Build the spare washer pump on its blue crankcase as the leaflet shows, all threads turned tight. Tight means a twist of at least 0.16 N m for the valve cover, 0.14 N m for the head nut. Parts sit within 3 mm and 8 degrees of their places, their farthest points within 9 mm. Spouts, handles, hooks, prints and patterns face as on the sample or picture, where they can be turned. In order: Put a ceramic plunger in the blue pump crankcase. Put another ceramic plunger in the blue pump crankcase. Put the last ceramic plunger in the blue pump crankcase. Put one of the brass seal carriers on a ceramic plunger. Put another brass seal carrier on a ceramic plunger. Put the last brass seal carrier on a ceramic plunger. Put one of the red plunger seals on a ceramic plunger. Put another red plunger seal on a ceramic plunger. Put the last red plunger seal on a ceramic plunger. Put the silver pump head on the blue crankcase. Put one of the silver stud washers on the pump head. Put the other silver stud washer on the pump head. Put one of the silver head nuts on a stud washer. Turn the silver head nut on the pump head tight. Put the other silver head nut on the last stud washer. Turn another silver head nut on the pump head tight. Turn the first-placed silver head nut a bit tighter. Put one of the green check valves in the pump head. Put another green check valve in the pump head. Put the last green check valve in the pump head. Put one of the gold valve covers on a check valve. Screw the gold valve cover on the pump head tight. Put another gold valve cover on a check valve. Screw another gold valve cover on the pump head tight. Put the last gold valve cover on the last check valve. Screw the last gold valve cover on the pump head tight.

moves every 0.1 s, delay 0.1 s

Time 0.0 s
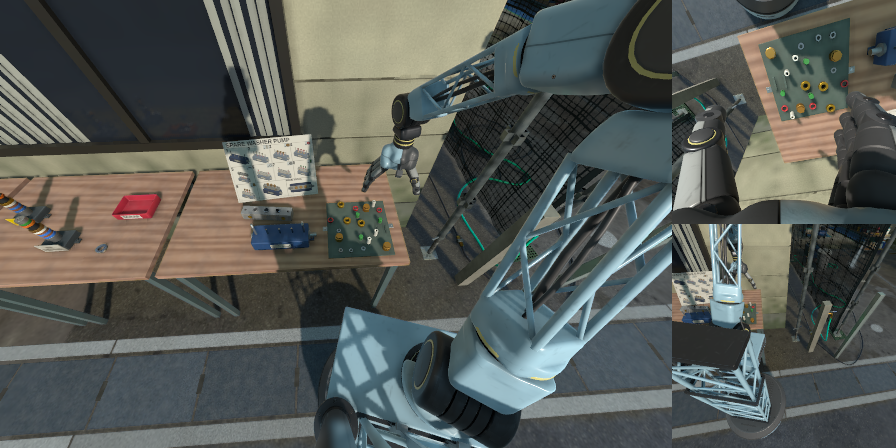C554 R544644398501600501403500522152t500408676i530590678m500590678r470590678e571512305

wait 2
R500499500e499502498
Re499506495
Re498509493
Re498511492
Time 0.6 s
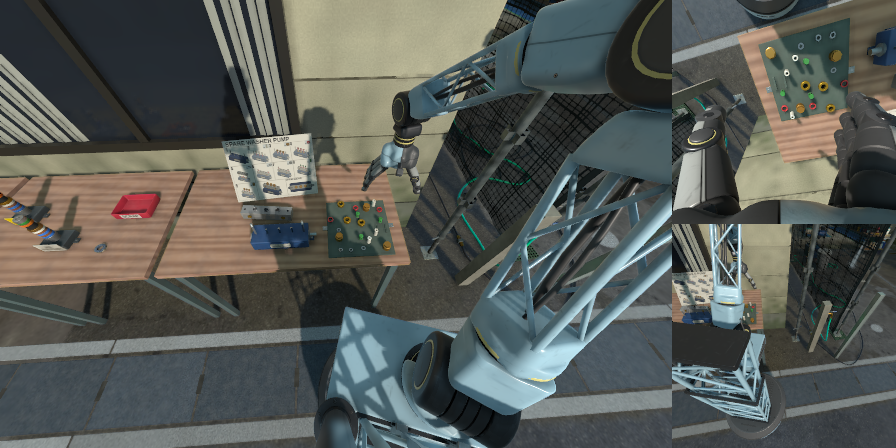C554 R544640398501600501403500522152t500408676i530590678m500590678r470590678e571510303

Re497512491
Re497515490
Re496517490
Re496518489
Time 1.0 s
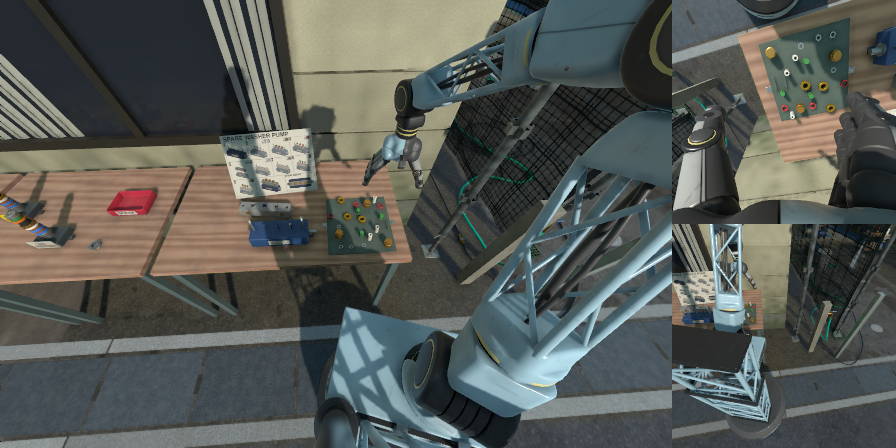C554 R544633398501600501403500522152t500408676i530590678m500590678r470590678e569509300

Re496518490
Re497518491
Re497516492
Re497515493
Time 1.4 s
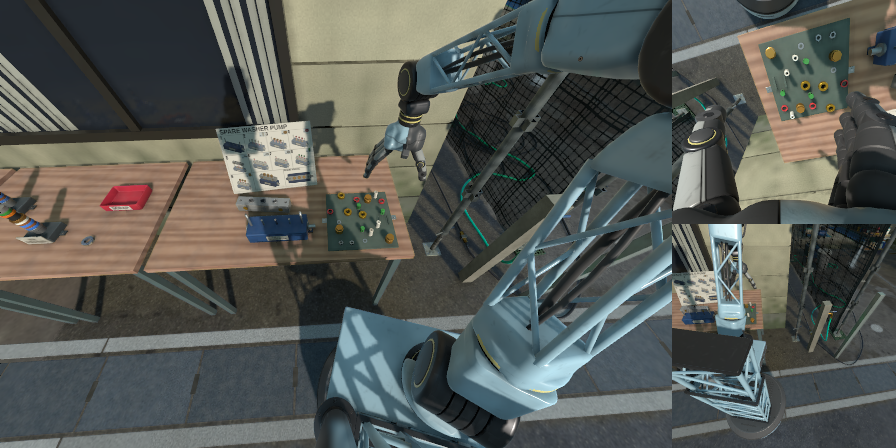C554 R544624398501600501403500522152t500408676i530590678m500590678r470590678e568507295

R500500500e498513494
Re498511496
hold
Re499504499
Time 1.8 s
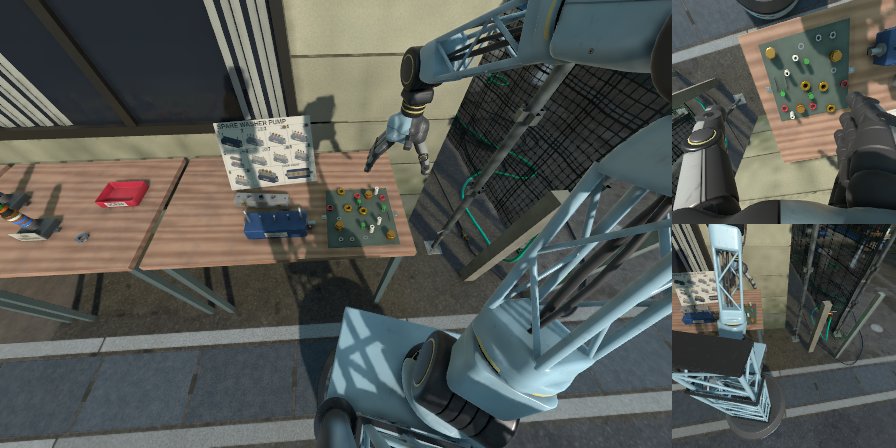C554 R545619398501600501403500522152t500408676i530590678m500590678r470590678e567506294

hold
R500501500
hold
hold
Ri500502499r500502499
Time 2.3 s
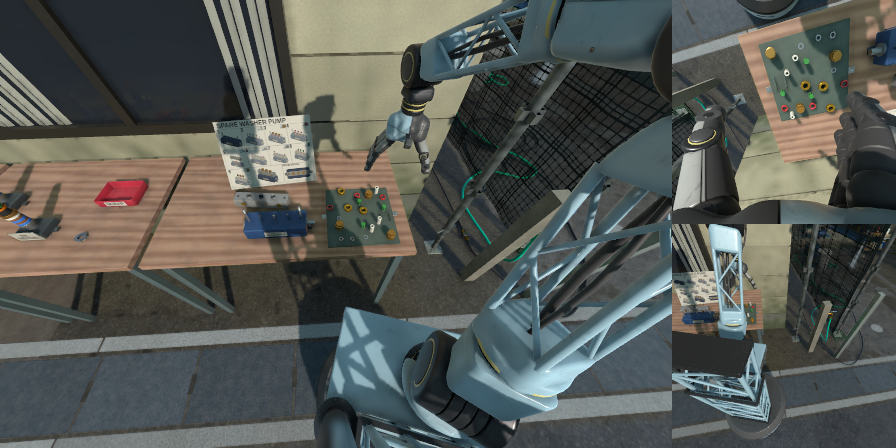C554 R544619398501600501403500522152t500408676i530590678m500590678r470590678e567506293

Ri500511495r500511495
Ri500517491r500517491
Ri500523487r500523487
Ri500521487r500521487
Ri500518487r500518487
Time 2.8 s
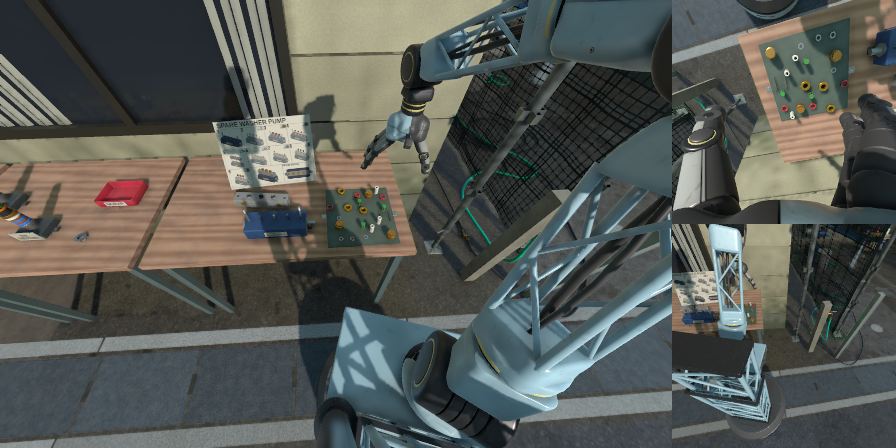C554 R544619398501600501403500522152t500407676i530611668m500590678r470611668e567506293

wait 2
Ri500503497r500503497
R500501500t500504500m500497500
R500502500t500507500m500493500
R500504500t500509500m500491500
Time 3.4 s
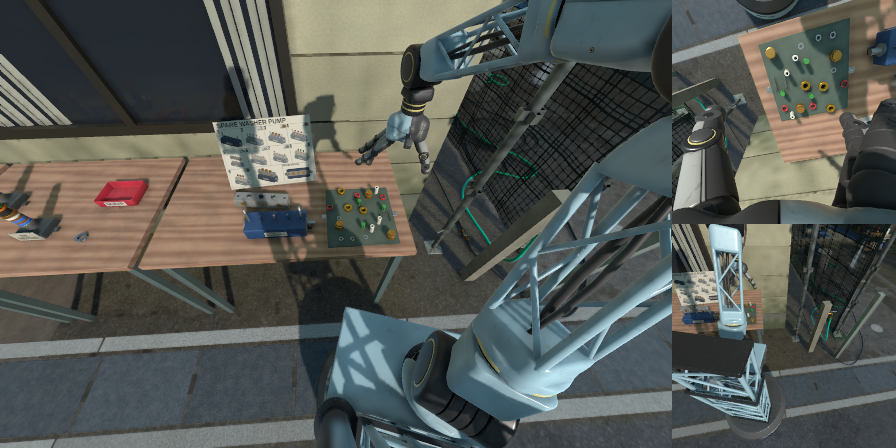C554 R544619398501600501403500522152t500411676i530622660m500586679r470622660e567506294

R500506500t500510499i500503497m500490499r500503497
R500510499500501500500t500510499m500490499
R499513499500502500500t500508500m500490500
R499516499500503500500t500507500m500490500
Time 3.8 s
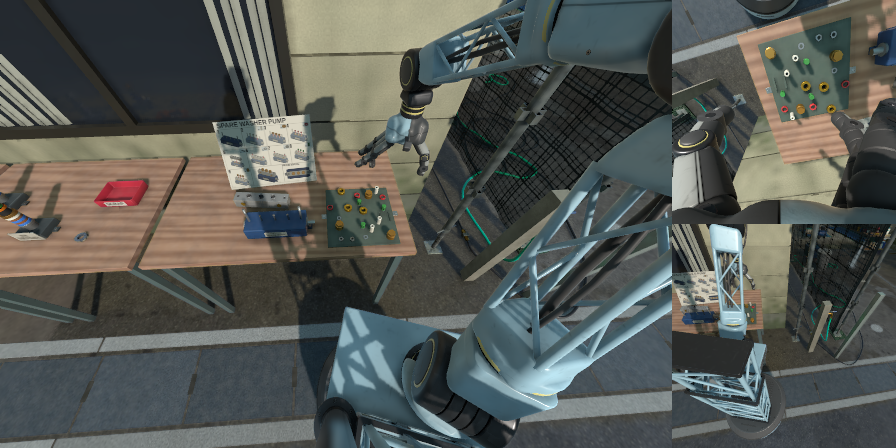C554 R544622398501600501403500523129t500422676i530621660m500574678r470621660e568507295

R499519499500505500500t500506500m500489500
R499522498500507500500t500507500m500489500
R499524498500509500500t500507500m500489500
R498524498500509500500t500508499m500489500
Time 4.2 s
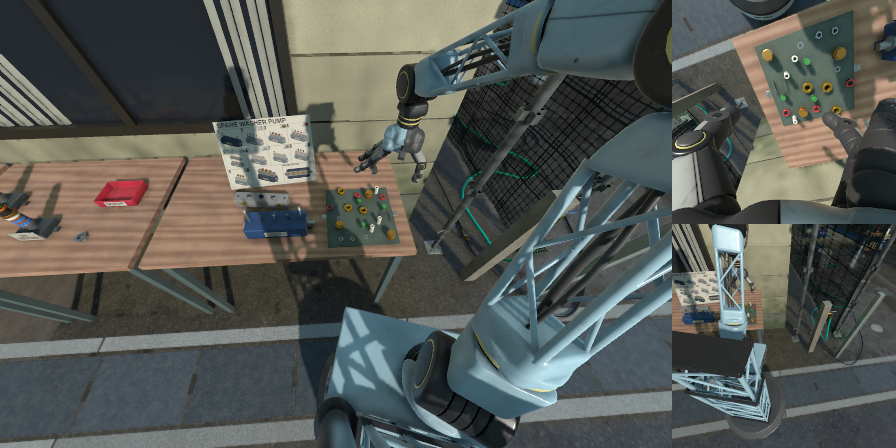C554 R544632398501600500405501532107t500430676i530621660m500560678r470621660e568508299

R499525499500510500500t500508500m500488500
R499525499500510500500t500509500m500488500
R499525498500510500500t500509500m500488500
R499524498500509500500t500509500m500489500
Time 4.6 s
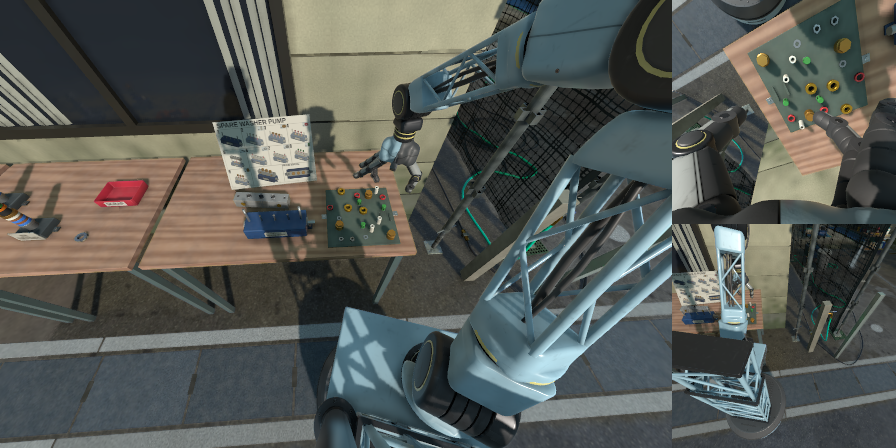C554 R543640397501600500410501544086t500438676i530621660m500548678r470621660e568510303

R499525498501509500500t500509500m500489500
R498525498501510500500t500509500m500489500
R499524498500510500500t500510500m500488500
R499524499500510500500t500511500m500489500
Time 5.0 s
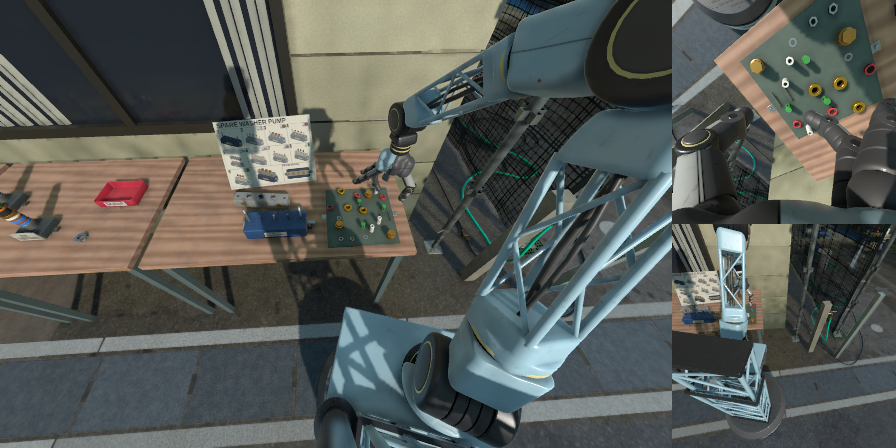C554 R543651397501600500417500556063t500448676i530621660m500534678r470621660e568513308

R499525499500509500500t500511500m500495500
R498525498500509500500t500512500m500496500
R498525498500510500500t500512500
R499525499500510500500t500512500m500498500
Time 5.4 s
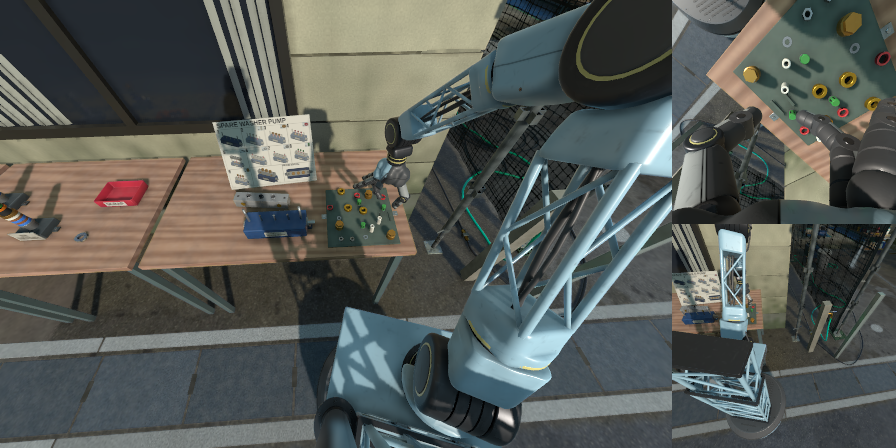C554 R542661396500600500425501566042t500461676i530621660m500526678r470621660e567516314

R499524499501510500500t500504499i500503497m500494499r500503497
R499524498501509500500t500517494i500501499m500473489r500501499
R499522498500508500500t500503500i500504497m500501500r500504497
R499520499500506500500t500503501m500508502
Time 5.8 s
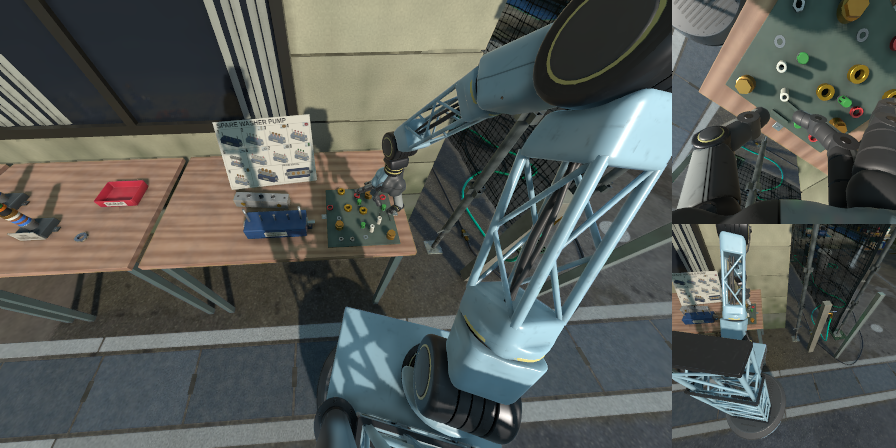C554 R542672395500600500436500577012t500475674i530621661m500510673r470621661e566519320

R499518500500504500500
R499515499500503500500m500506502
R500512499
R500508499
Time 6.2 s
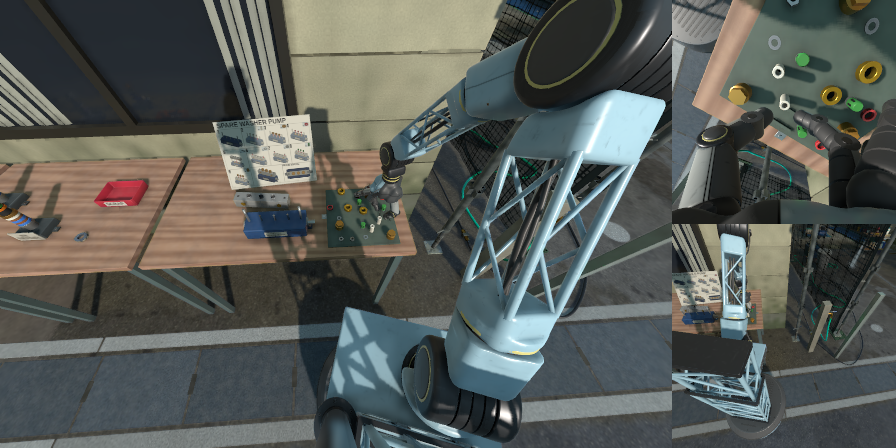C554 R541678395500600499440501580028t500473676i530624657m500524678r470624657e565522324

R500505499
hold
R500501500
hold
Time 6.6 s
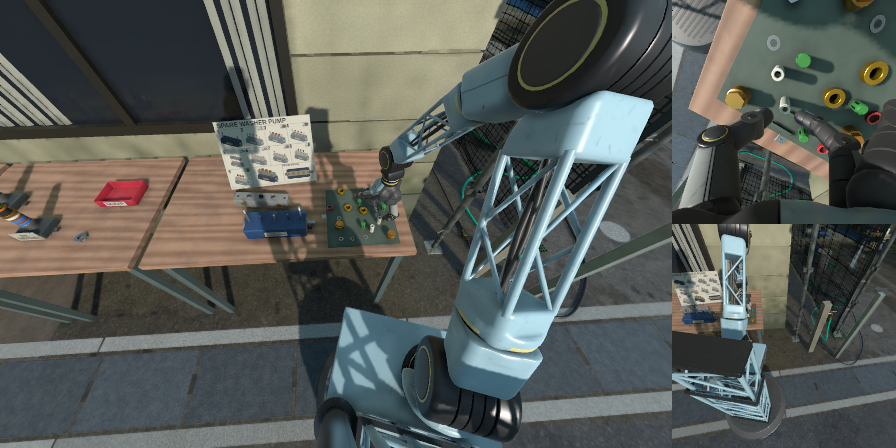C554 R541680395500600500440500580028t500473676i530625657m500525678r470625657e565522325

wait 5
R500502501
R500506502501500501500
R500512502
R500516501
R500517500
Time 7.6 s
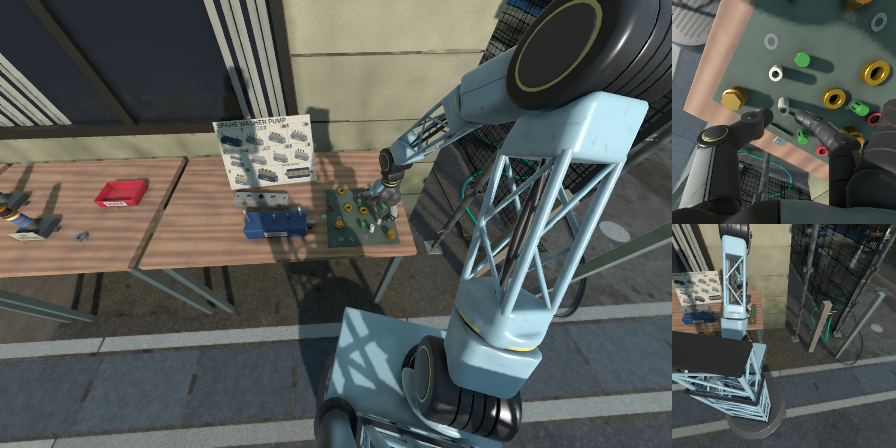C554 R541683396499600500440499580028t500473676i530625657m500525678r470625657e565524328

R500514500t500502500m500498500
R500510499t500505500m500495500
R500505500m500495500
R500502500t500505500m500495500
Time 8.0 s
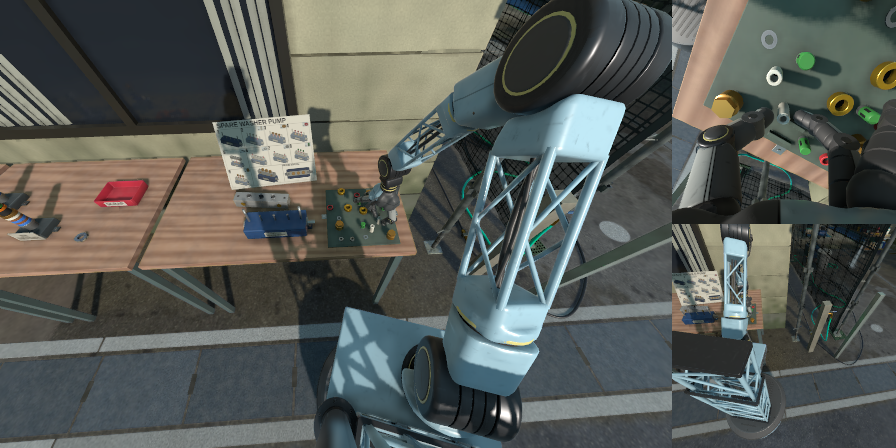C554 R541688396499600500440499580021t500477676i530625657m500521678r470625657e565527331

Rt500505500m500495500
Rt500505500m500495500
Rt500502500m500495500
Rt500503499i500499501m500495498r500499501
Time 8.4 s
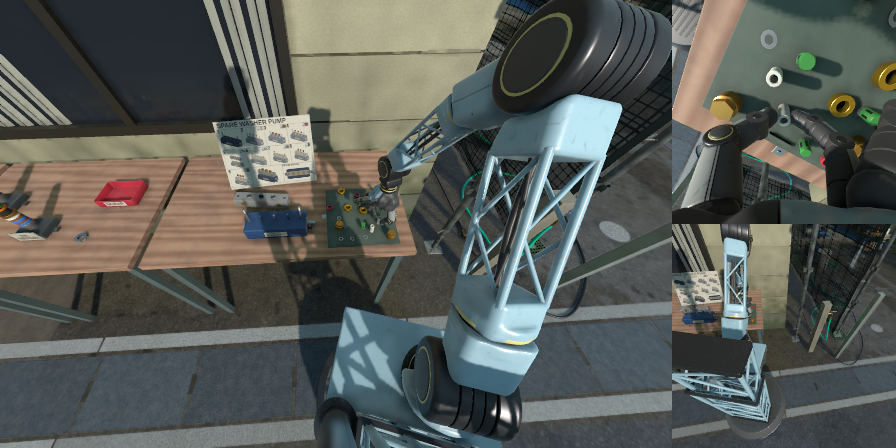C554 R541688396499600501440499580014t500480676i530625657m500518679r470625657e565527331

Rt500506497i500494505m500489495r500494505
Rt500509496i500493506m500485493r500493506
Ri500492506m500486494r500492506
Rt500510497i500492506r500492506
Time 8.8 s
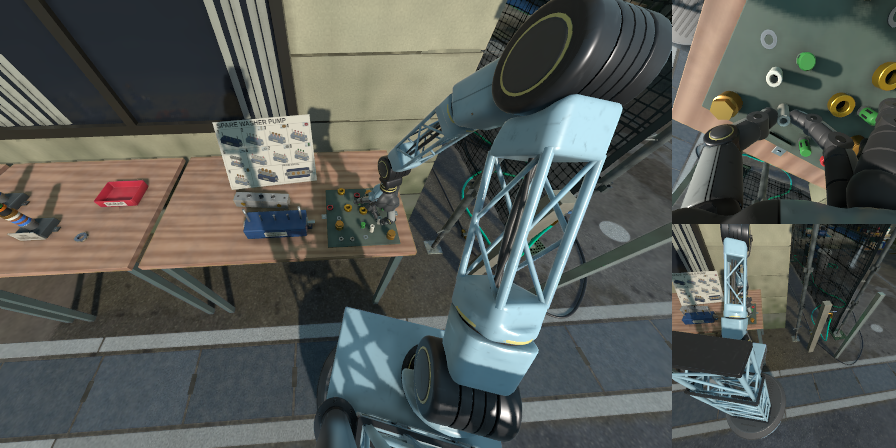C554 R541688396499600501440499580012t500481675i530618663m500516678r470618663e565527331

R499497500i500492506m500486495r500492506
R498491500i500492505r500492505
R490482500i500492505r500492505
R477475499500501500500i500492505m500485494r500492505
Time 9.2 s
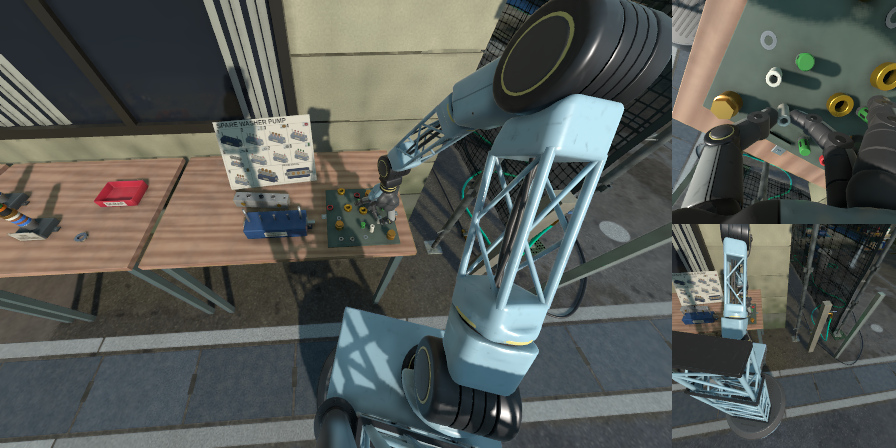C554 R541686396499600501440499580012t500481676i530609669m500517678r470609669e564525329

R463471498499502500500i500492505r500492505
R455470497499504499500i500492505r500492505e480488485
R452470497500507499500
R450472497500508500500
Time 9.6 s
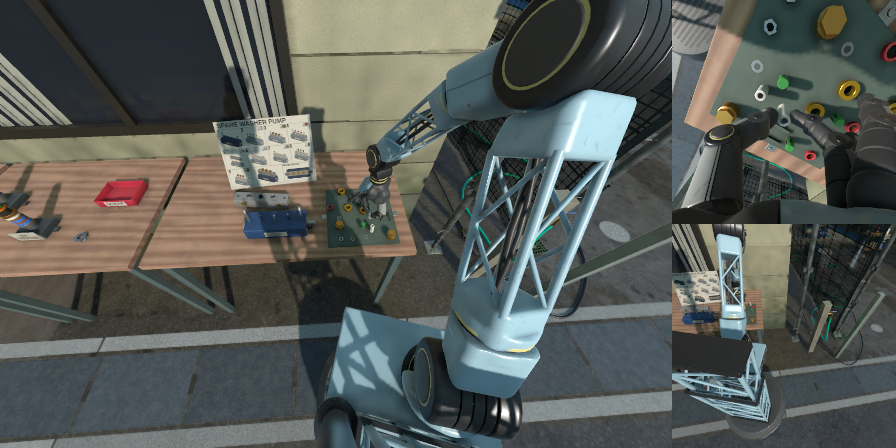C554 R526675395500600500443500582012t500481676i530600674m500517678r470600674e556520323

R449473497500508500500
R449475497500508500500
R448476497500508500500
R447478497499508501500
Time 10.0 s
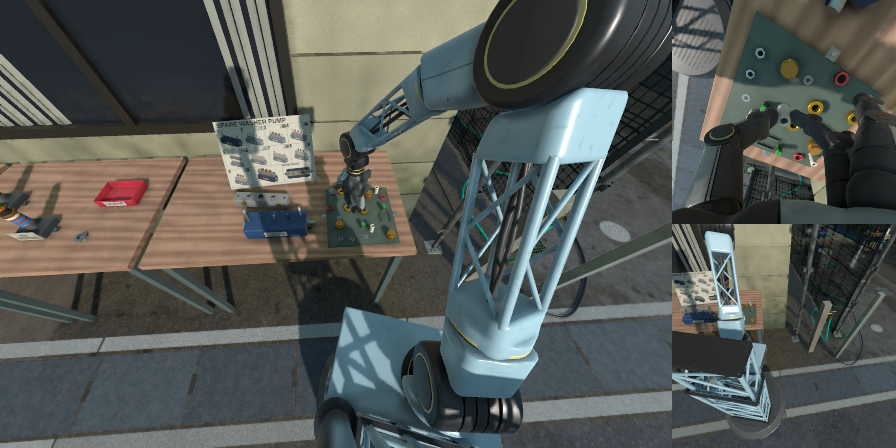C554 R505664394500600501453499588012t500481676i530598676m500517678r470598676e546517318

R447478498499509501500
R447479497500509500500
R447480496500508500500
R446482496500508500500
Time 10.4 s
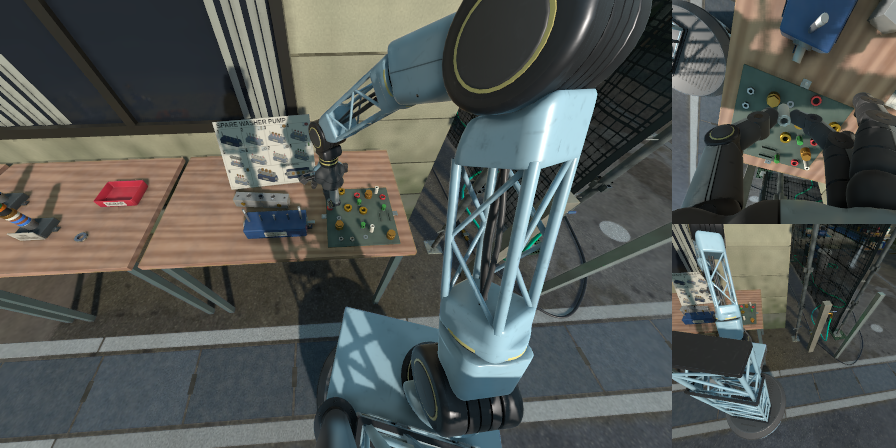C554 R484655392500600500464500593012t500481676i530598676m500517678r470598676e537517317

R446484497500509500500
R445485497500509500500
R444487497500508501500
R444489497500508501500
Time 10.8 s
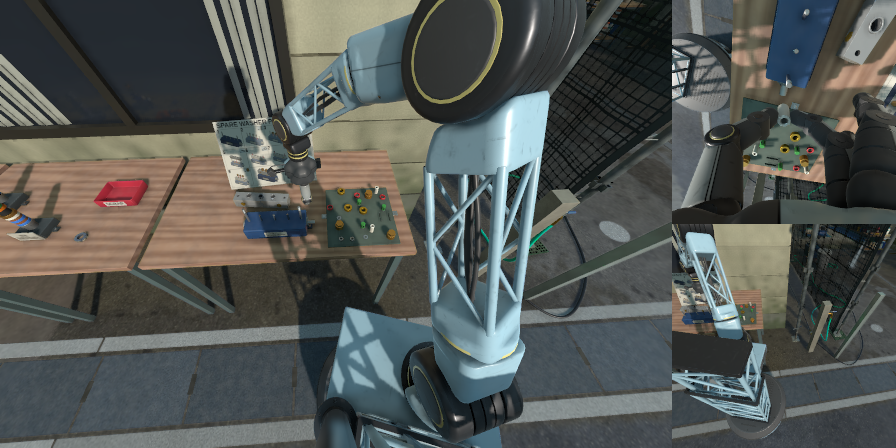C554 R459648391500600500478500597012t500481676i530598676m500517678r470598676e526520318

R444493497500508500500
R443497497500508500500
R444503497500508500500
R446511496500507501500
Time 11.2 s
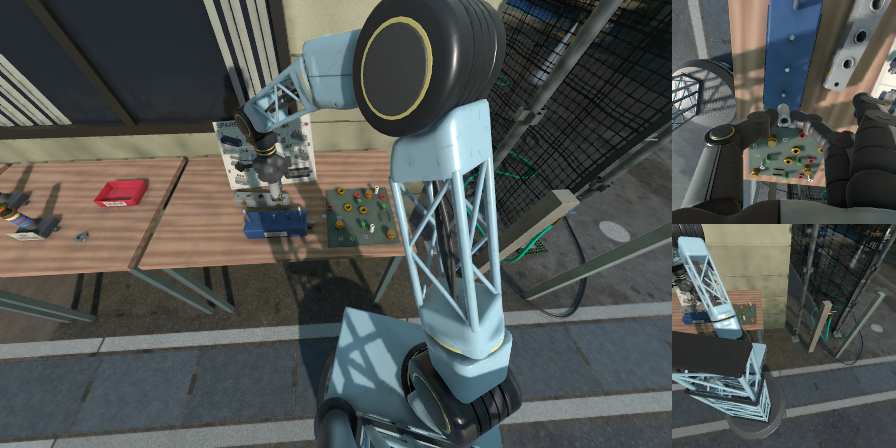C554 R436646389501600500489501599012t500481676i530598676m500517678r470598676e513526321

R453522497501505501500e471523514
R465532498
R479532498
R491526499500500500500
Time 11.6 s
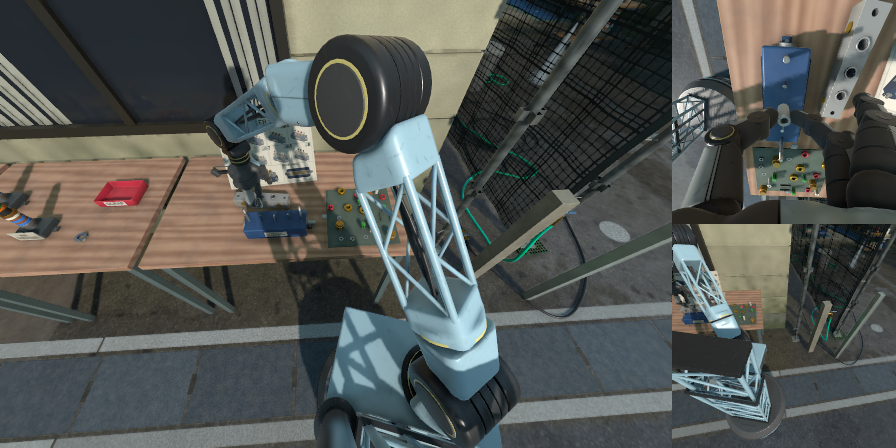C554 R420657388500600500494500600012t500481676i530598676m500517678r470598676e503535326

R498515500
R501506500
hold
hold
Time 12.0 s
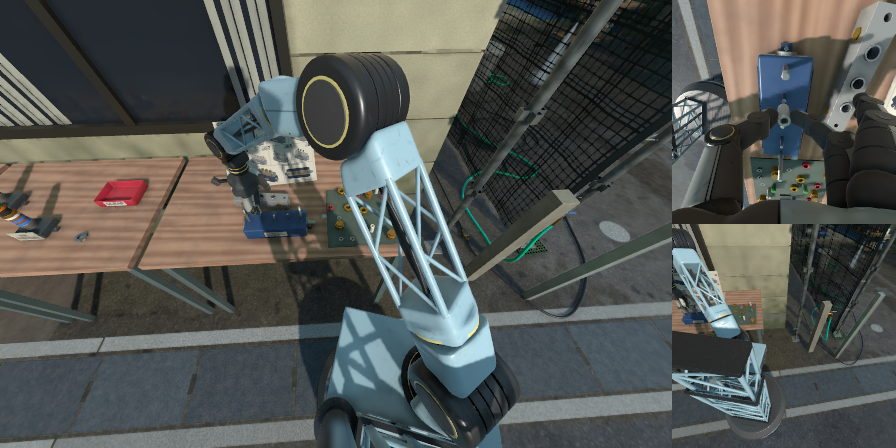C554 R420661388501600500494500600012t500481676i530598676m500517678r470598676e501537328

hold
hold
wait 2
R499504499503500501500
R498508498505500502500
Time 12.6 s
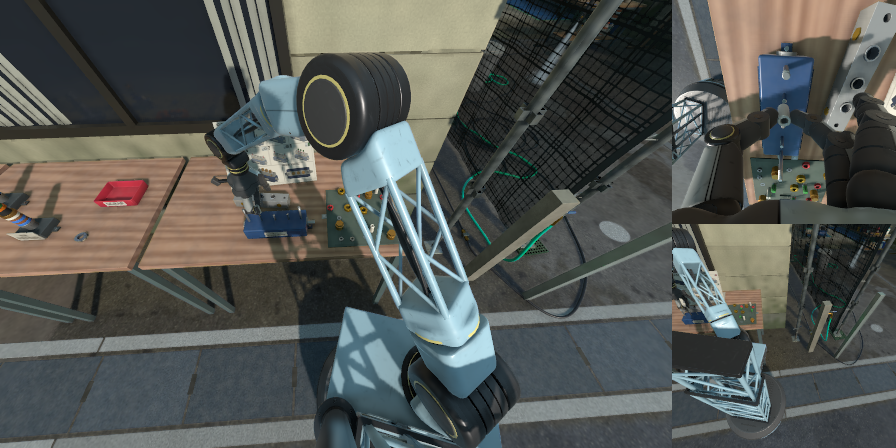C554 R420661388500600500494500600012t500481676i530598676m500517678r470598676e501537327

R498509498
R499508500
R500509501
R500509500
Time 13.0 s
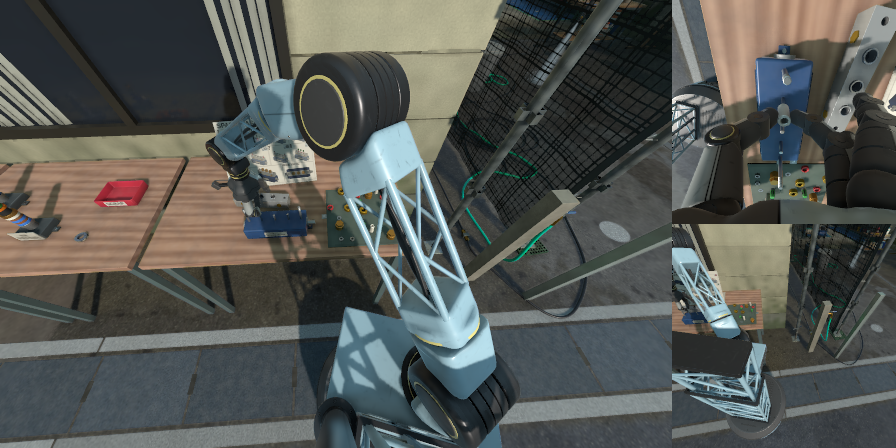C554 R419665388499600504493496600012t500481676i530598676m500517678r470598676e500537327

R501510500
R501512500
R500514500
R500514499
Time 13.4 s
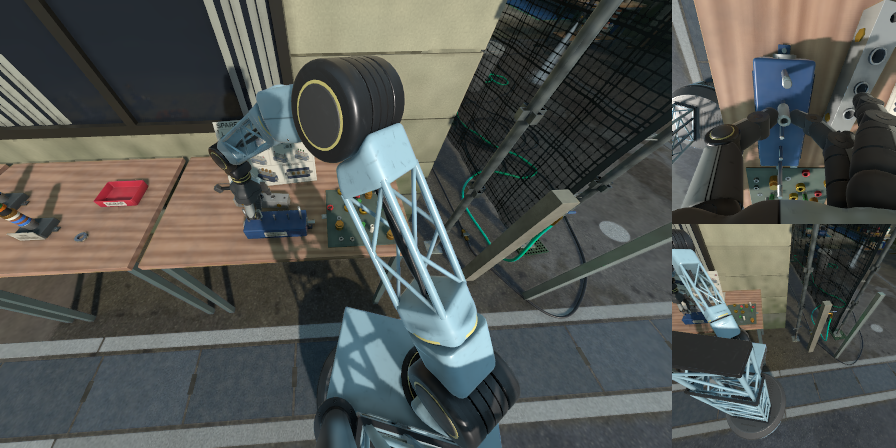C554 R419669388499600504493496600012t500481676i530598676m500517678r470598676e499539328

R500511499
R500508500
R500505500
R501503500
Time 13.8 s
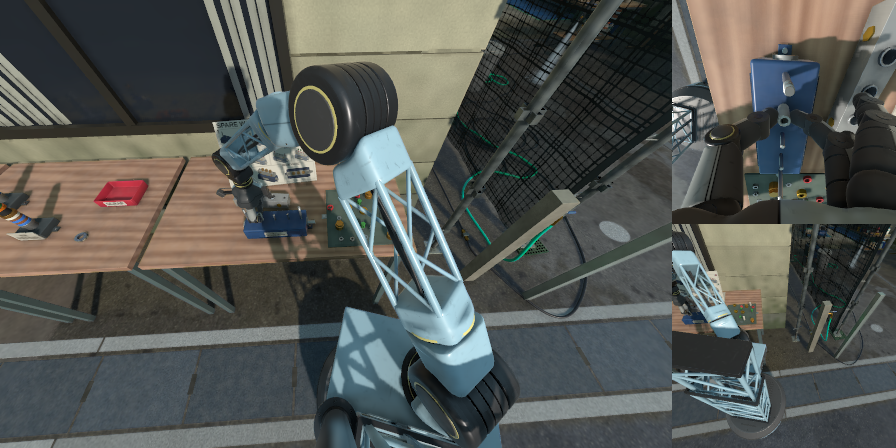C554 R419674388499600504493496600012t500481676i530598676m500517678r470598676e498541329

hold
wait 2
Rt500505498m500492497
R500499500t500501500m500499500
Rt500499500m500501500
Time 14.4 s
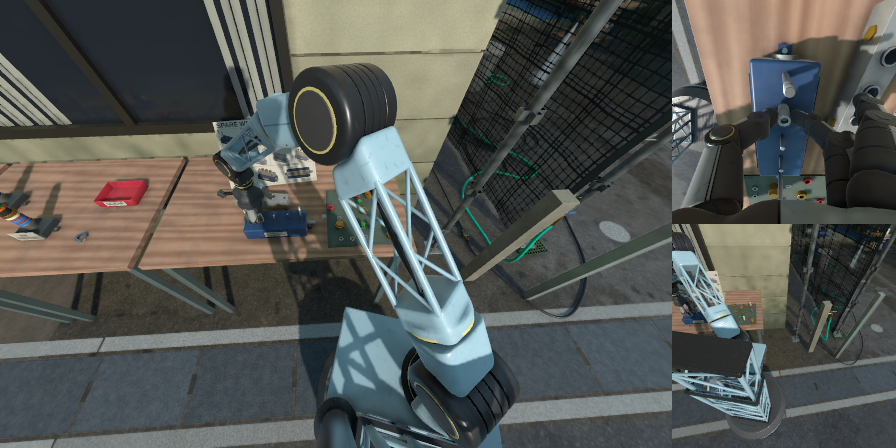C554 R419674388499600504493496600014t500481676i530598676m500518679r470598676e498541329

R500497500t500499500
R501492500t500499500m500500499
R502485500t500499500m500501500
R509473499t500495500i500502499m500505500r500502499
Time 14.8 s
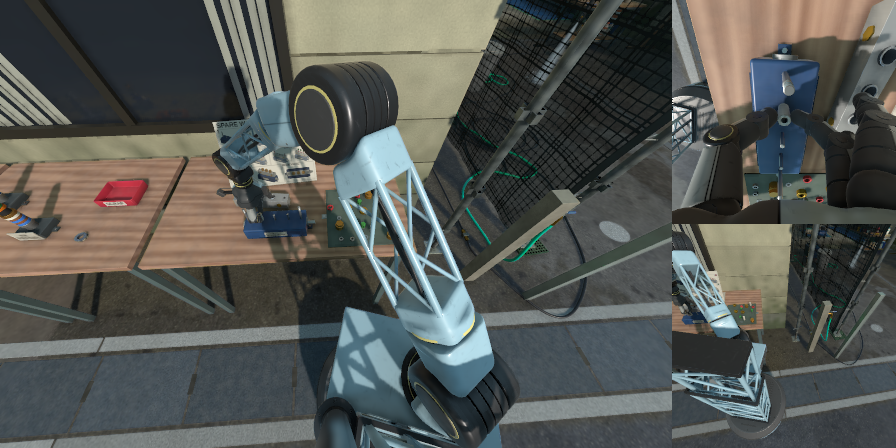C554 R419671388499600504493496600016t500479676i530598676m500519678r470598676e499539328

R518464499t500493500i500514492m500507500r500514492
R532463499t500495500i500519488m500505500r500519488
R544469499i500517488r500517488
R552479499i500510492r500510492
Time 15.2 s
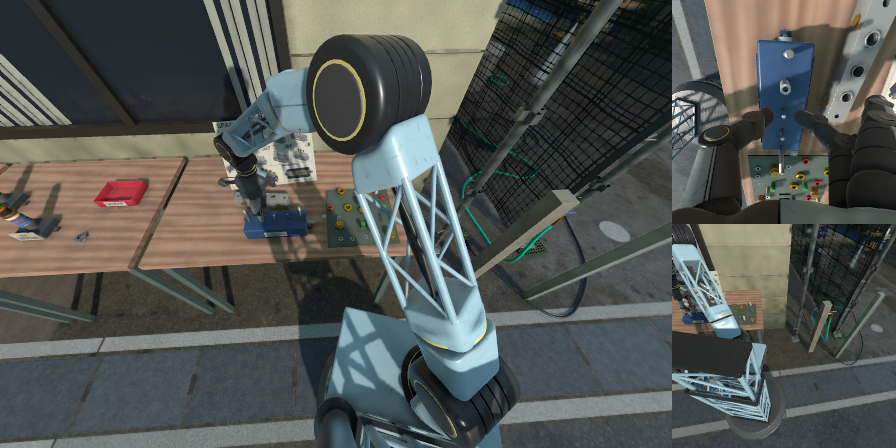C554 R430658387498600505493495600028t500474676i530614666m500525678r470614666e509529322

R556486499499500499500i500509492r500509492
R557494499i500508493r500508493
R557499499i500508493r500508493
R557503498499500499500
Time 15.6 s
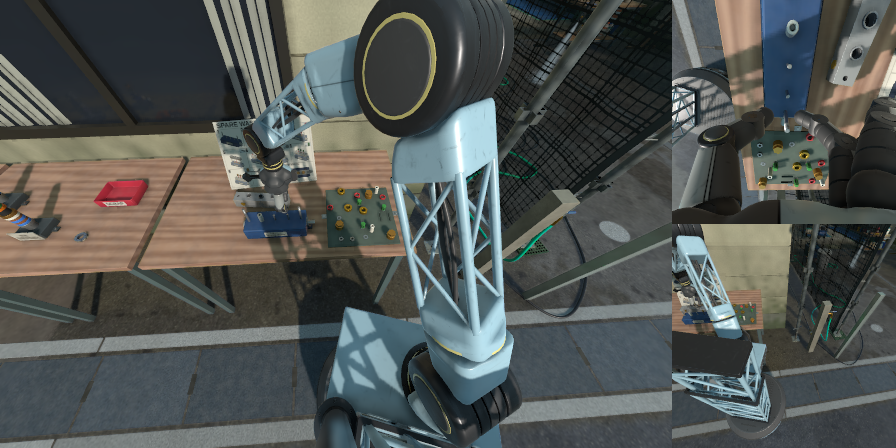C554 R453655387499600504493496600028t500474676i530618663m500525678r470618663e522521317

R557505498498500499500i500507494r500507494
R557508499i500503497r500503497
R557509499i500505496r500505496
R556511498499500500500i500504496r500504496
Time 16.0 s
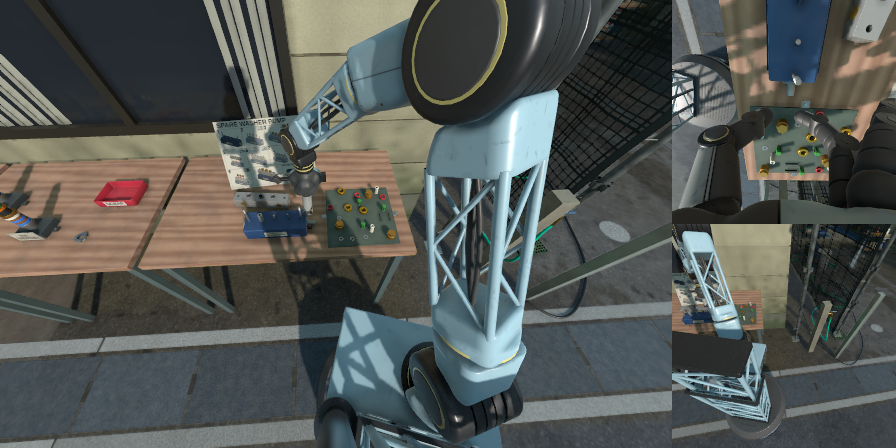C554 R476658387499600503493497600028t500474676i530620661m500525678r470620661e532516314

R556512498i500505496r500505496
R556515499i500505496r500505496
R555516499499501499500i500503497r500503497e523498502
R554518498
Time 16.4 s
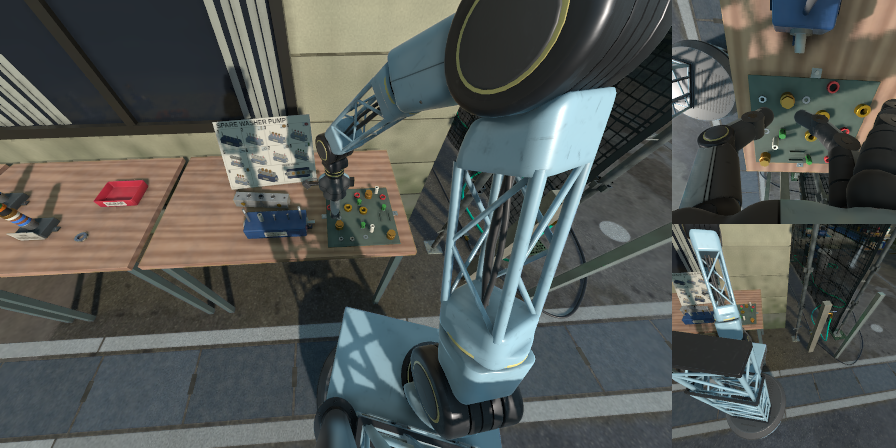C554 R499663386499600502493498600028t500474676i530624658m500525678r470624658e541514313

R554519499499500499500i500501499r500501499
R553521498i500503497r500503497
R552522499
R548524499499500500500
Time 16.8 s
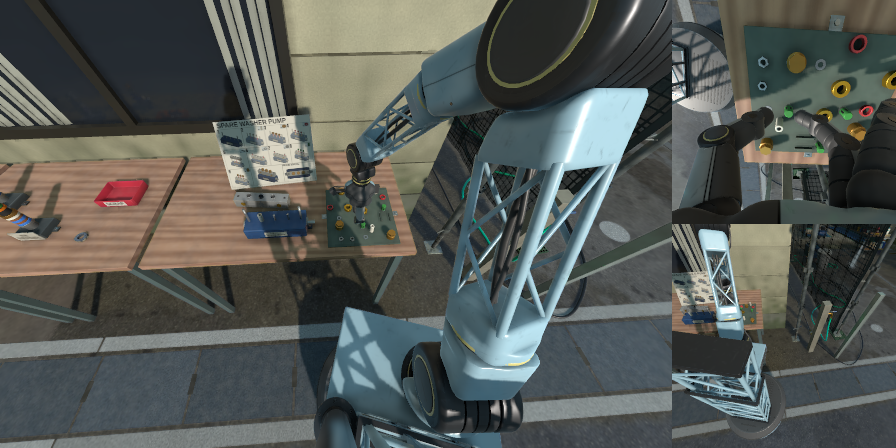C554 R523673386500600501493499600028t500474676i530622659m500525678r470622659e550516316

R541524499
R528521499
R515516499
R505508499
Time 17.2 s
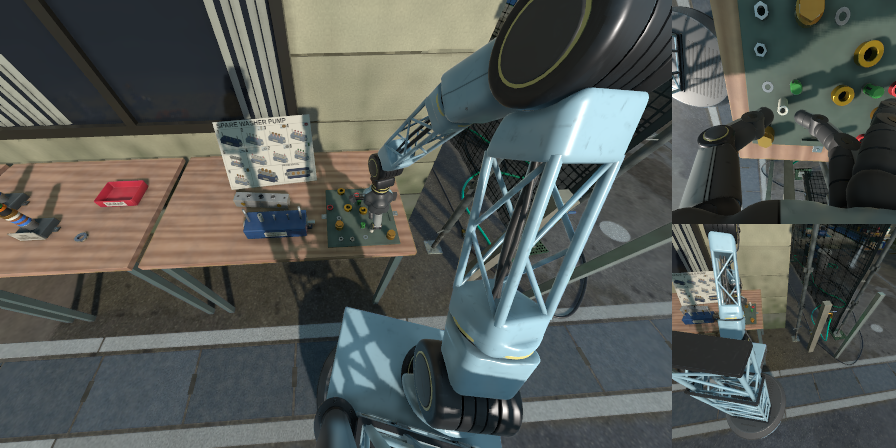C554 R532680385499600500493500600028t500474676i530622659m500525678r470622659e555519321

hold
hold
hold
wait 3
R500507500
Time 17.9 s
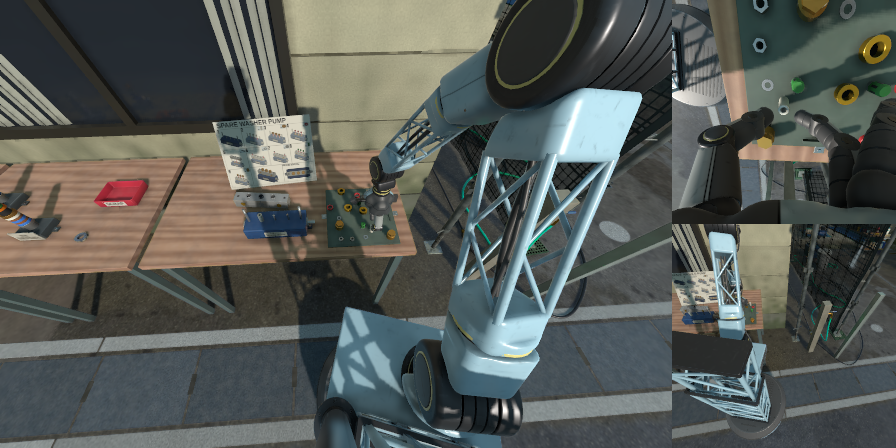C554 R533681385500600500493500600028t500474676i530622659m500525678r470622659e555519321

R500515500
R500518500
R500515500t500503500i500502498m500497500r500502498
R500509499t500506500m500494500
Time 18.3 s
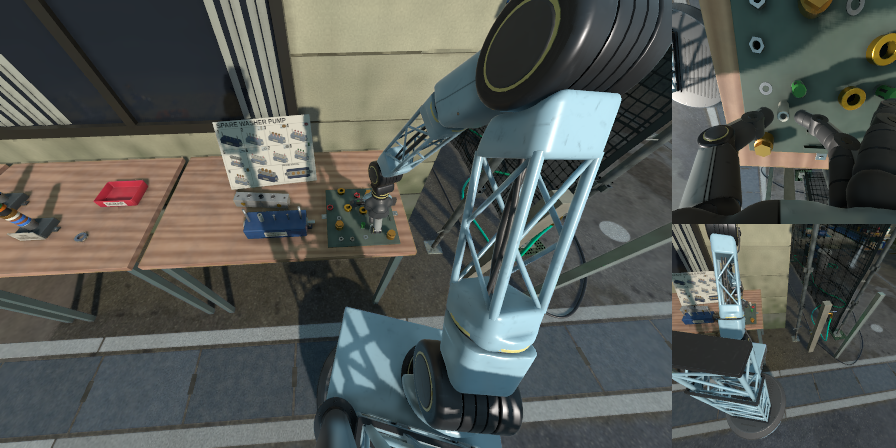C554 R532687385500600500493500600027t500474676i530622659m500524678r470622659e554522326

R500505499
R500502500t500506500i500503497m500494500r500503497
Rt500506500m500494500
Rt500506500m500494500
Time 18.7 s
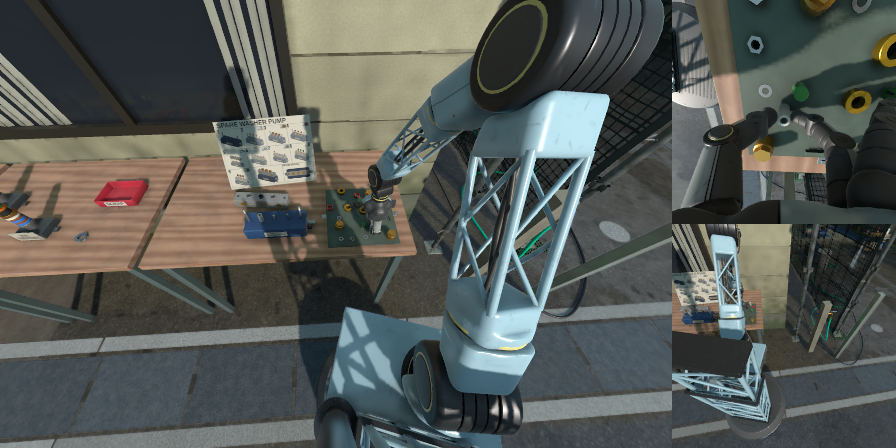C554 R532689385500600500493500600015t500480676i530621660m500518679r470621660e554523326

Rt500503499m500495498r500503497
Rt500506497i500501499m500490495r500501499
Rt500509496i500496503m500484493r500496503
Rt500509496i500493505r500493505
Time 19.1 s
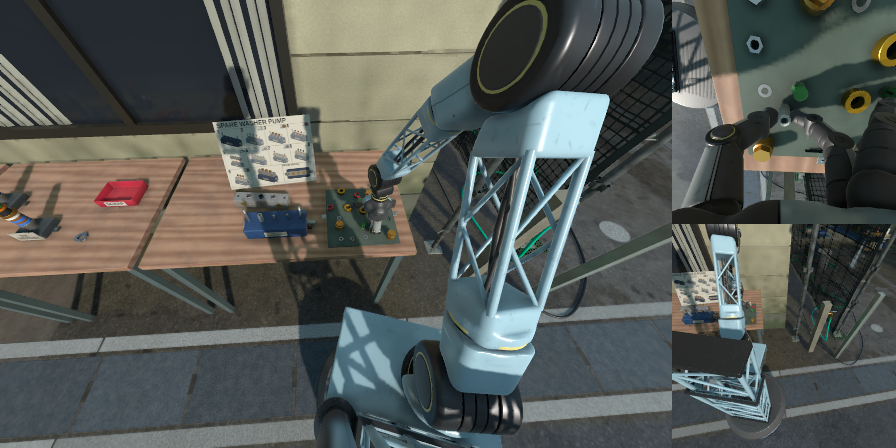C554 R532689385500600500493500600013t500481676i530618663m500517678r470618663e554523326

Rt500510496i500493505m500484494r500493505
Ri500496503r500496503
R500496500
R500490500i500501499r500501499
